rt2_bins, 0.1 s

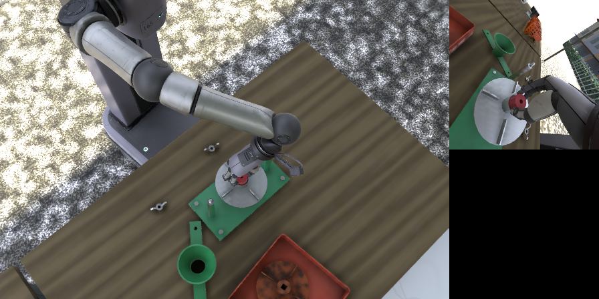R 580 -158 130, 0 0 -100, -43 -91 0, 24, tips 12 21 105, 21 57 105, 5 59 105, -8 36 47. Base. Camera 771 -437 1139, -25 28 -93, 74 67 0

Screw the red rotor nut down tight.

0 128 128 128 128 128 128 161 128 128 128 128 128 128 128 128 128 128 128 128 128 128 128
